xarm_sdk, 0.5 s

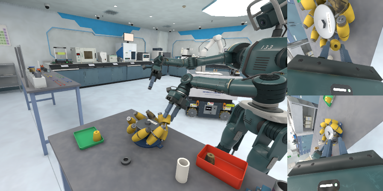R 679 -62 224, 32 64 -70, 7 -75 -65, 20. L 607 147 121, 49 30 -81, -79 -25 -57, 32. Base. Camera 769 741 424, -6 -95 -31, -100 5 3
right.set_servo_cartesian([678.6, -61.9, 223.9, -137.0, -16.9, -9.6])
right.set_gripper_position(156)
left.set_servo_cartesian([607.3, 146.7, 121.3, -145.1, 6.7, -68.0])
left.set_gripper_position(250)
base.move(0.0, 0.0, 0.0)

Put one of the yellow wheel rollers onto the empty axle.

right.set_servo_cartesian([678.6, -61.8, 224.0, -137.0, -16.9, -9.6])
right.set_gripper_position(70)
left.set_servo_cartesian([617.2, 167.2, 99.4, -144.8, 6.8, -67.9])
left.set_gripper_position(174)
